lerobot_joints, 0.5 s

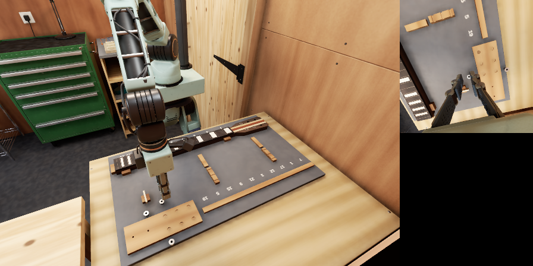R joints 39 43 24 91 -21 50 -94, 532 -204 73, 0 1 -100, 100 -6 0, 22. Torso joints 397. Base. Camera 879 -261 561, -69 35 -64, 46 89 -1
{"j1.pos": 39.0, "j2.pos": 43.1, "j3.pos": 24.0, "j4.pos": 91.5, "j5.pos": -20.9, "j6.pos": 50.2, "j7.pos": -94.0, "grip.pos": 16, "t1.pos": 396.8, "forward.pos": 0.0, "left.pos": 0.0, "turn_left.pos": 0.0}

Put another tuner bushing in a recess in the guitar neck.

{"j1.pos": 39.3, "j2.pos": 45.2, "j3.pos": 23.3, "j4.pos": 89.7, "j5.pos": -21.6, "j6.pos": 49.5, "j7.pos": -94.8, "grip.pos": 16, "t1.pos": 396.8, "forward.pos": 0.1, "left.pos": -0.1, "turn_left.pos": 0.0}
